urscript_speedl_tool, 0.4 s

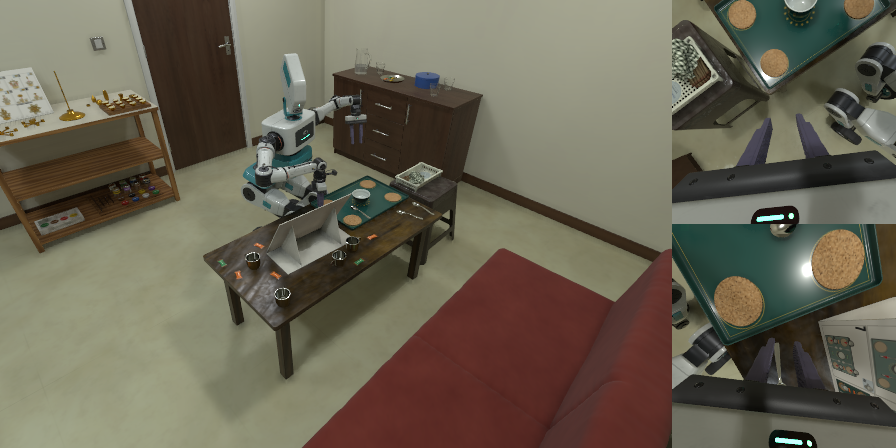R -63 1174 1765, 1 100 0, 23 0 -97, 34. L 155 1027 2307, 8 96 -25, -95 0 -31, 45. Base. Camera 1245, 1 59 81, 100 -2 0

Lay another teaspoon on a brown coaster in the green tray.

speedl(in_tool([-0.123, -0.020, -0.011, 0.00, -0.01, -0.56]), a=5) # right
rq_move(186) # right
speedl(in_tool([0.000, 0.000, 0.000, 0.00, 0.00, 0.00]), a=5) # left
rq_move(166) # left
set_base([0.000, 0.000, 0.000])
